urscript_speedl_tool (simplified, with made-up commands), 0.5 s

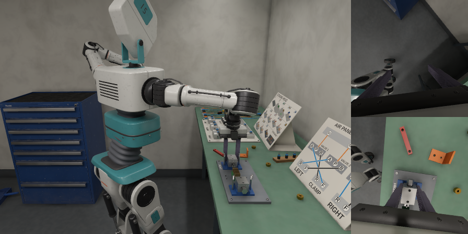R 272 554 1095, 0 100 0, 100 0 -2, 44. L -244 392 1579, 0 100 0, 60 0 80, 128. Base. Camera 602, 0 29 96, 100 2 0

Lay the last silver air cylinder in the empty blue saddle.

right: speedl(in_tool([-0.001, -0.001, 0.004, -0.01, 0.00, 0.00]), a=5)
right: rq_move(138)
left: speedl(in_tool([0.000, 0.000, 0.000, 0.00, 0.00, 0.00]), a=5)
left: rq_move(0)
set_base([0.000, 0.000, 0.000])
